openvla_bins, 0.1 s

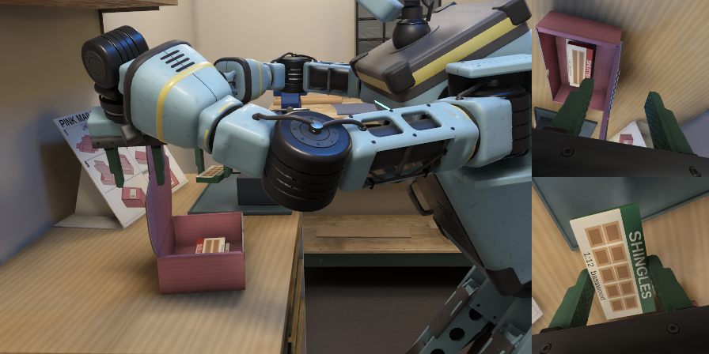R -125 -12 1414, 5 97 25, 96 2 -27, 54. L -200 1 934, 3 80 60, -100 5 -2, 54. Base. Camera 457, -4 -97 -25

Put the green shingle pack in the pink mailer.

130 132 107 128 122 126 113 128 128 128 128 128 128 124 128 128 128
